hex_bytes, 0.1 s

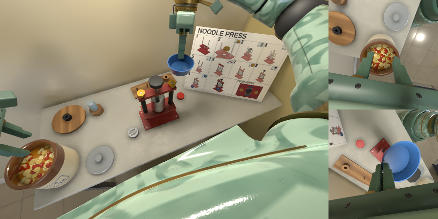R 59 294 390, -2 95 -32, -8 -32 -94, 3. L -365 332 89, 0 100 0, 38 0 -92, 41. Base. Head -26 60. Camera 584, 0 87 50, 100 0 0

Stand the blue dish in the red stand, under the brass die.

6EE7D77B07FB8257A9FFF800800800800800800A0E800800800800800
